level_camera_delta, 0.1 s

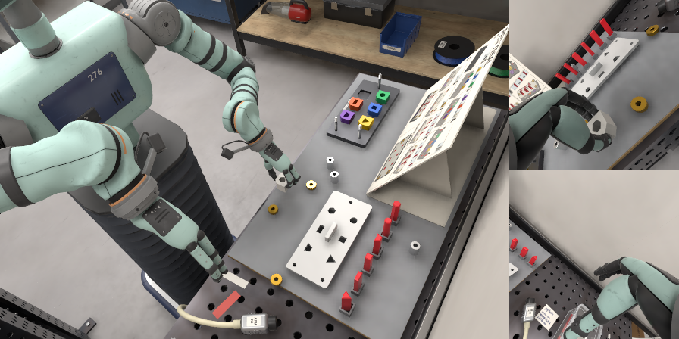R -175 499 254, 0 100 0, 76 0 -65, 81, tips 13 -10 103, 18 89 104, 3 89 105. L -71 799 589, 0 100 0, -82 0 57, 29, tips 13 -19 104, 18 -60 105, 3 -61 105. Base. Camera 866, -14 78 62, 98 18 0

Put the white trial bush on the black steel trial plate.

R500500500 L500492500500500500485t501484496i500512497m500506499 B500500500
